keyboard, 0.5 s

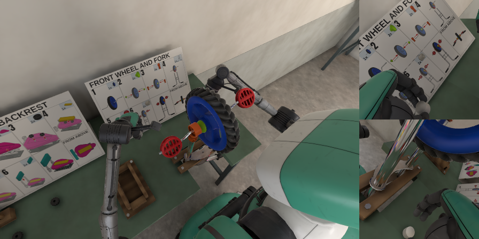R 137 738 493, -1 100 -1, -68 -2 -73, 36, tips 15 21 124, 24 73 125, 6 72 125, -10 40 66, -21 39 60. L -116 638 344, 12 99 1, 15 -1 -99, 13, tips 15 -32 124, 24 -60 125, 6 -59 125, -10 -43 56, -22 -42 51. Base. Camera 804, 5 84 54, 100 -5 0

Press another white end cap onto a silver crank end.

R> a8 f5 s6 q1 l1 L> a1 r1 x13
